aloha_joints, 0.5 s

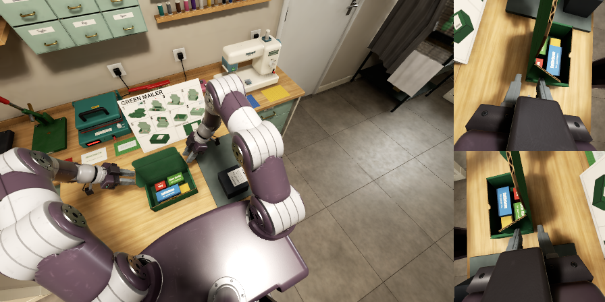R joints -1 48 22 87 64 43 -146, 473 -45 141, -1 62 -79, 100 1 -1, 34. L joints 20 47 31 74 45 53 -145, 472 205 142, 0 -61 -79, -100 -1 1, 34. Torso joints 789. Base. Camera 7 -29 871, 48 -23 -84, -43 -90 0
[0.353, 0.813, 0.542, 1.288, 0.789, 0.934, -2.531, 0.36, -0.013, 0.844, 0.392, 1.524, 1.124, 0.753, -2.554, 0.36, 0.789, 0.000, 0.000, 0.000]

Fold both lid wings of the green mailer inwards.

[0.302, 0.779, 0.576, 1.323, 0.851, 0.898, -2.552, 0.22, -0.073, 0.833, 0.408, 1.525, 1.178, 0.733, -2.550, 0.23, 0.789, 0.000, 0.000, 0.000]
